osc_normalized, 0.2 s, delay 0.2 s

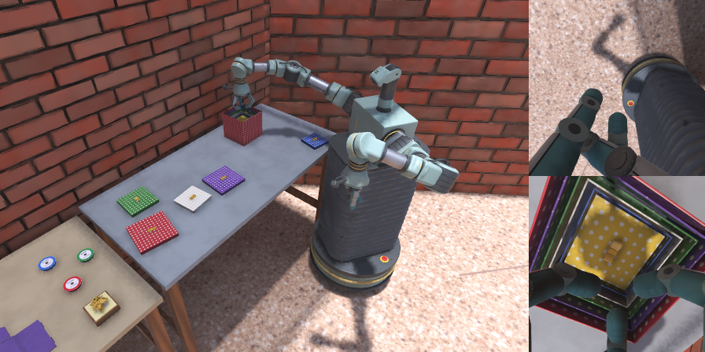R 573 -497 1005, -1 -1 -100, -84 -55 2, 29, tips 0 -23 132, 19 12 132, -19 11 132. L 402 422 1085, 0 0 -100, 69 -72 0, 32, tips 0 -34 130, 16 -14 157, -15 -7 155. Base. Camera 945 1176 1936, -22 -73 -64, -96 29 -1

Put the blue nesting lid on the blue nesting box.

[0.000, 0.000, 0.000, 0.000, 0.000, 0.000, 0.59, 0.000, 0.000, 0.000, 0.000, 0.000, 0.000, 0.000, 0.000, 0.000, 0.000, 0.000, 0.000, 0.000, 0.000, 0.000, 0.54, 0.000, 0.000, 0.000, 0.000, 0.000, 0.000, 0.000, 0.000, 0.000, -0.001, 0.001, -0.004]
